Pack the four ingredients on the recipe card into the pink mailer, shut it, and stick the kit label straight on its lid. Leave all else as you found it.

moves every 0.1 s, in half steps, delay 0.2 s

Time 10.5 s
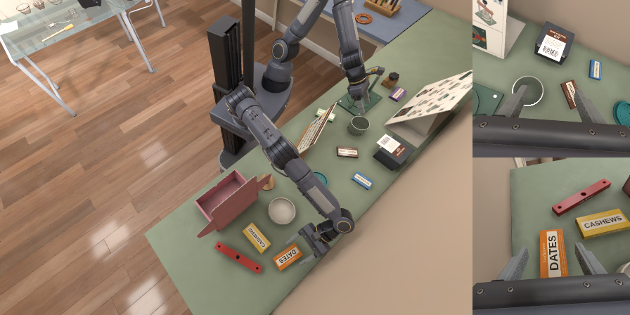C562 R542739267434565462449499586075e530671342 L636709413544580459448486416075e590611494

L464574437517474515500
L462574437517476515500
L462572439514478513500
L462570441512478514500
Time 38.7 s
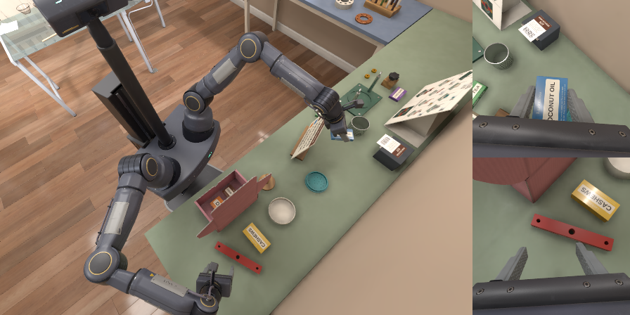C562 R473731257507587550600495495077e393674255 L602695375559581492487500401050e507627426

R548502560498464502500
R546502558496464502500
R546502558496462500500
R548502558498462500500
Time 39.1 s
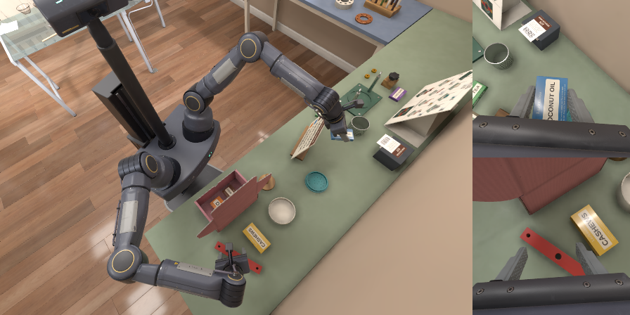C562 R485732271490588547597498526077e413676257 L602695375559581492487500401050e507627426

R548502560498462502500
R548502560498464502500
R544502554496466500500
R536502545498472500500
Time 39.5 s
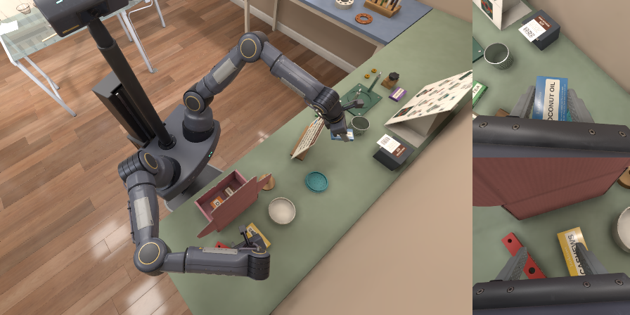C562 R494733282478588541587499549077e426677261 L602695375559581492487500401050e507627426

R523500531498480500500
R511500518
hold
R498498498500500500500
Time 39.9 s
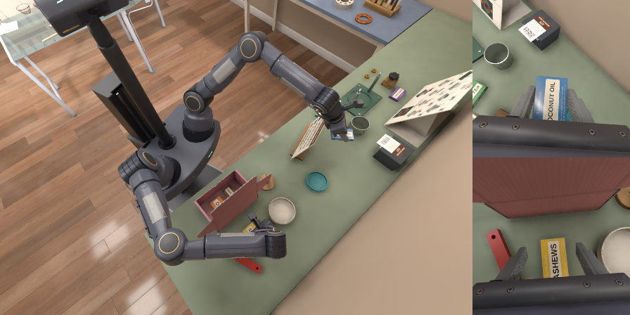C562 R501734291470589535576500564077e440677268 L602695375559581492487500401050e507627426

hold
hold
R498518502
R498540502
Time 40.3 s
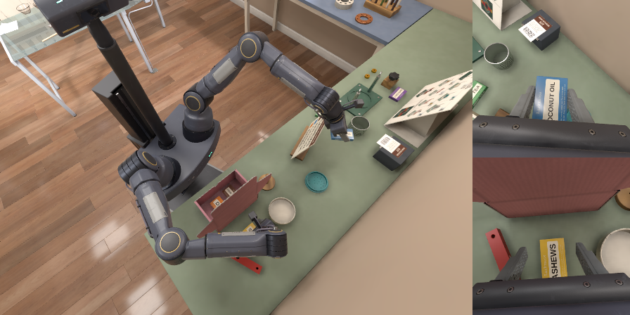C562 R501734291470589535576500565077e440677269 L602695375559581492487500401050e507627426

R498558500
R498564500
R498558502
R498544500
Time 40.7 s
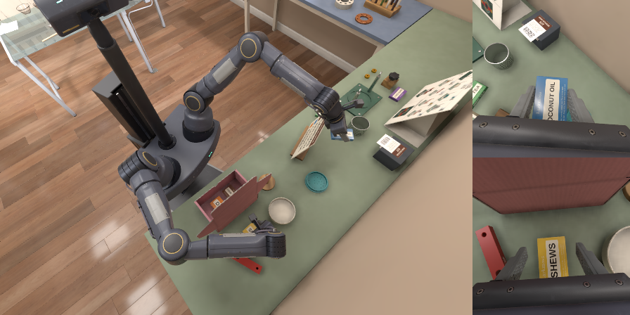C562 R501743291470589535576500565077e441681268 L602695375559581492487500401050e507627426

R498532500
R498524500500500498475
R498516500
R498506500500500500500
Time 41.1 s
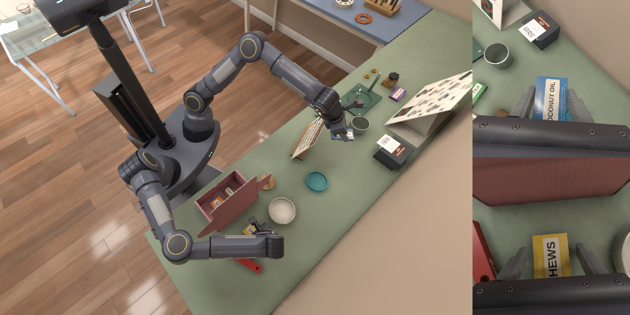C562 R501753291470589535576500565077e441688269 L602695375559581492487500401050e507627426

hold
R498498502
hold
hold
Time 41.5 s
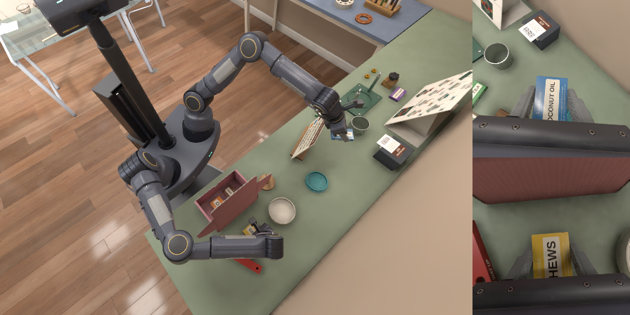C562 R501754291470589535576500565057e442688269 L602695375559581492487500401050e507627426

R498500500500500500494
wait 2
R498478502 L488480496500504500500
R498456502500502500500 L472460491500510500500
R498440502500512500500 L445446484500516500500
R500442502500524500500 L423448477500522500500
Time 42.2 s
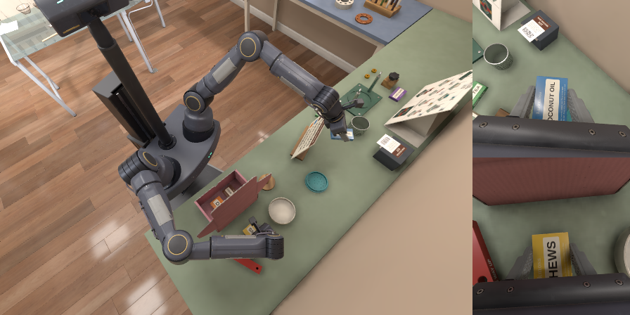C562 R502750291470589535577500564057e441686268 L599691374558581490484500401050e505625428

R502458500500532500500 L405464471500524500500
R502478502500536498500 L397484468500522500500
R502490502500536498500 L397498468500522502500
R504490502500536500500 L397506468500522502500
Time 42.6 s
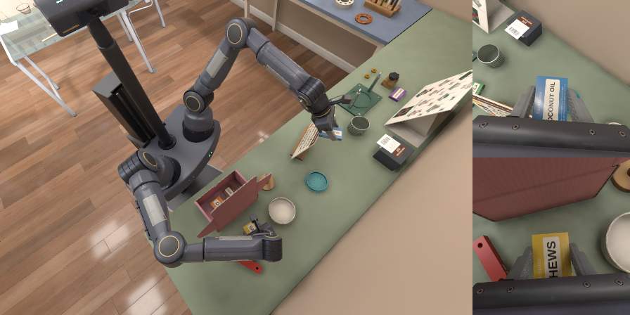C562 R502741291479589541589500546056e436681266 L580684368556580481468500405050e494617434

R504488502500536500500 L403526469500524502500
R504488500500536500500 L417546475500522500500
R500490490500538498500 L441550482500518500500
R493490482500536498500 L466540491500512502500
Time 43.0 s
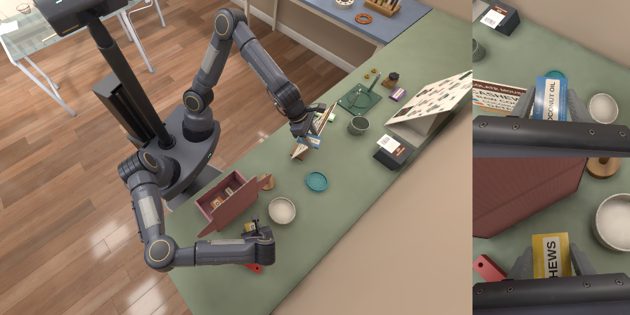C562 R503740291489589545597500524056e432680264 L562688362552581473454500411050e488613437

R485490469500536500500 L484522497500506502500
R476488455500536500500
R466488439500536500500
R459488427500536500500
